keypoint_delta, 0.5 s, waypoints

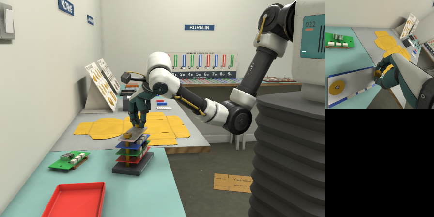R -79 262 920, 1 100 0, -55 0 83, 19, tips 15 30 124, 24 64 125, 6 63 125, -10 40 63, -21 40 57. Base. Camera 1190, 0 22 97, 100 0 0

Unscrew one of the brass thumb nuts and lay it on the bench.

R500500503503499529498500467t501513497i499492498m500494498r500501494l500501496 B500500500
